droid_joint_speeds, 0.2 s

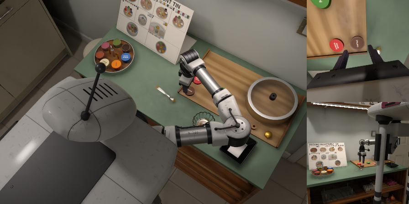R joints 58 93 -93 123 -89 86 -33, 644 23 67, 0 0 -100, -99 -13 0, 59. Torso joints 638. Base. Camera 45 -337 1312, 31 32 -89, 58 -81 -9

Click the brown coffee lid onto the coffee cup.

[0.09, -0.10, -0.16, 0.01, -0.18, -0.10, 0.02, 0.46, 0.000, 0.000, 0.000, 0.00]
